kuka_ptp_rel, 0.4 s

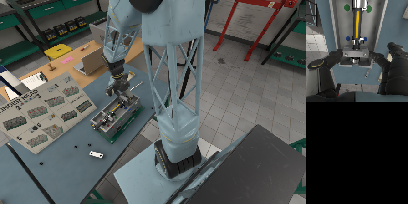R joints 14 13 13 129 -4 39 -15, 526 -15 144, -1 0 -100, 95 30 -1, 72, tips 0 -52 176, 30 95 176, 0 44 176, -30 97 176. Torso joints 476. Base. Camera -1 158 780, 48 -37 -79, -61 -79 0

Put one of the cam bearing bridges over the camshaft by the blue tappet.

PTP_REL {A1 -0.07, A2 0.28, A3 -0.04, A4 0.07, A5 -0.12, A6 -0.34, A7 0.13}
GRIP(57.9)
